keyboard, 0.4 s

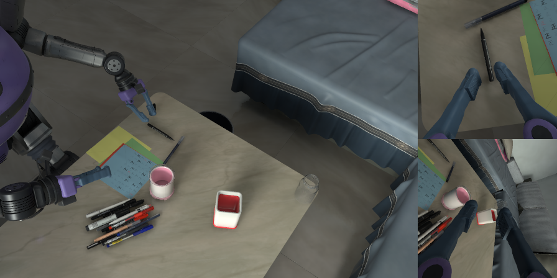R -202 938 599, 74 30 60, 60 -70 -39, 32. L -119 1137 971, 53 76 -37, -57 0 -82, 22. Camera 1194, 6 79 61, 100 -8 0

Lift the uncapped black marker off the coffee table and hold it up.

L> d14 f32 s9
